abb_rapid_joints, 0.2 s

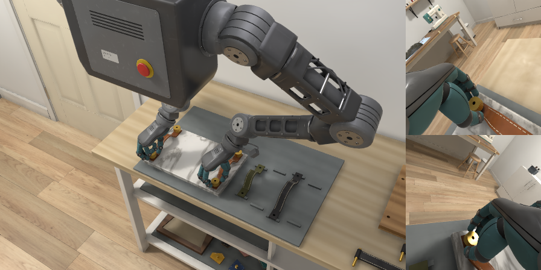R joints 23 53 -97 118 60 -48 -75, 72 -126 54, 1 0 -100, -74 67 0, 28, tips 14 25 124, 24 69 125, 6 69 125, -10 42 60. L joints 35 31 -110 111 60 -87 -116, 70 131 53, 0 0 -100, 86 -51 0, 30, tips 15 -24 124, 24 -69 125, 6 -69 126, -10 -42 60. Torso joints 553. Base. Camera -665 -621 1094, 59 43 -69, 54 -84 -6
T_ROB_R: MoveAbsJ [23.3,53.1,-96.6,118.1,59.6,-47.6,-75.5], vmax, fine, tool0;
T_ROB_R: g_MoveTo 28.5;
T_ROB_R: Set_thumb [14.3,25.4,124.0];
T_ROB_R: Set_index [24.2,68.7,125.0];
T_ROB_R: Set_middle [5.6,69.1,125.2];
T_ROB_R: Set_ring [-9.9,42.0,60.2];
T_ROB_L: MoveAbsJ [35.4,30.6,-110.2,110.8,59.6,-87.2,-115.8], vmax, fine, tool0;
T_ROB_L: g_MoveTo 29.9;
T_ROB_L: Set_thumb [15.5,-24.4,124.3];
T_ROB_L: Set_index [23.6,-69.2,125.1];
T_ROB_L: Set_middle [6.2,-69.4,125.5];
T_ROB_L: Set_ring [-10.0,-41.6,59.8];
Set_torso [553.4];
Set_base [0.0,0.0,0.0];

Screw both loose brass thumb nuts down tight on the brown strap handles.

T_ROB_R: MoveAbsJ [31.4,42.8,-102.8,114.2,64.4,-66.2,-94.2], vmax, fine, tool0;
T_ROB_R: g_MoveTo 29.4;
T_ROB_R: Set_thumb [15.3,24.7,124.0];
T_ROB_R: Set_index [24.2,68.9,125.0];
T_ROB_R: Set_middle [6.6,69.1,125.2];
T_ROB_R: Set_ring [-9.9,40.9,64.6];
T_ROB_L: MoveAbsJ [29.7,41.5,-101.4,114.0,61.8,-73.0,-100.9], vmax, fine, tool0;
T_ROB_L: g_MoveTo 29.8;
T_ROB_L: Set_thumb [15.7,-24.4,124.3];
T_ROB_L: Set_index [23.6,-69.3,125.1];
T_ROB_L: Set_middle [6.2,-69.6,125.5];
T_ROB_L: Set_ring [-10.0,-40.6,64.8];
Set_base [0.1,0.1,0.0];
